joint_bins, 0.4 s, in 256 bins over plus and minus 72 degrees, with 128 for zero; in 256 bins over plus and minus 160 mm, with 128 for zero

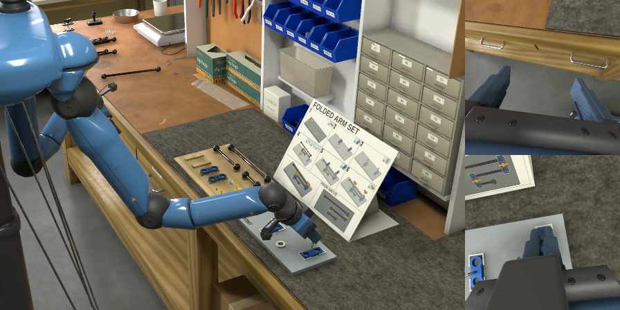R joints 37 22 84 21 -73 -32, 611 -519 75, 63 -5 -77, -8 -100 0, 9. L joints 29 -12 132 0 -85 146, 419 402 101, 51 29 -81, 0 -94 -33, 94. Torso joints 807. Base. Camera -434 -1686 1192, 48 73 -48, 83 -55 0

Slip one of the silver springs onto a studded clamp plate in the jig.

128 127 125 128 131 127 1 128 128 128 128 128 128 255 128 128 128 128
